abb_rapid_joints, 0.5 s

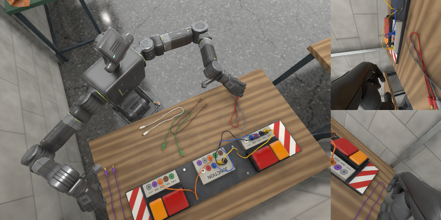R joints 131 87 -87 112 -102 96 -138, 422 -469 1042, 0 0 -100, 92 -38 0, 15, tips 17 26 107, 17 68 108, 6 43 74, -10 40 66, -22 39 59. L joints 101 63 -80 109 36 -75 6, 605 390 994, 36 72 -60, -91 42 -4, 15, tips 17 -26 107, 17 -68 108, 6 -44 74, -10 -40 66, -21 -39 59. Torso joints 185. Base. Camera 557 -159 1781, -23 21 -95, 76 65 -4
T_ROB_R: MoveAbsJ [130.9,87.0,-87.1,111.5,-102.4,95.6,-137.7], vmax, fine, tool0;
T_ROB_R: g_MoveTo 14.6;
T_ROB_R: Set_thumb [17.2,25.9,106.5];
T_ROB_R: Set_index [17.1,68.0,107.8];
T_ROB_R: Set_middle [6.3,43.1,74.3];
T_ROB_R: Set_ring [-9.8,40.1,66.0];
T_ROB_R: Set_little [-21.6,38.9,59.4];
T_ROB_L: MoveAbsJ [100.6,62.5,-80.2,108.5,35.8,-75.3,6.0], vmax, fine, tool0;
T_ROB_L: g_MoveTo 15.2;
T_ROB_L: Set_thumb [17.3,-25.7,106.6];
T_ROB_L: Set_index [17.1,-68.0,107.7];
T_ROB_L: Set_middle [6.4,-43.9,74.4];
T_ROB_L: Set_ring [-9.9,-40.2,66.4];
T_ROB_L: Set_little [-21.0,-39.2,59.5];
Set_torso [185.0];
Set_base [0.0,0.0,0.0];

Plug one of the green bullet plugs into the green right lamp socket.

T_ROB_R: MoveAbsJ [130.7,87.1,-87.3,111.7,-102.5,95.3,-137.7], vmax, fine, tool0;
T_ROB_R: g_MoveTo 14.8;
T_ROB_R: Set_thumb [17.3,25.3,106.7];
T_ROB_R: Set_index [17.0,68.0,107.8];
T_ROB_R: Set_middle [6.3,43.1,74.2];
T_ROB_R: Set_ring [-9.9,40.1,65.7];
T_ROB_R: Set_little [-21.2,38.8,58.5];
T_ROB_L: MoveAbsJ [101.9,48.1,-75.3,106.7,47.4,-94.9,26.4], vmax, fine, tool0;
T_ROB_L: Set_thumb [17.7,-24.8,106.5];
T_ROB_L: Set_index [16.7,-68.3,107.6];
T_ROB_L: Set_ring [-10.0,-40.3,66.2];
T_ROB_L: Set_little [-21.6,-39.2,59.1];
Set_torso [186.4];
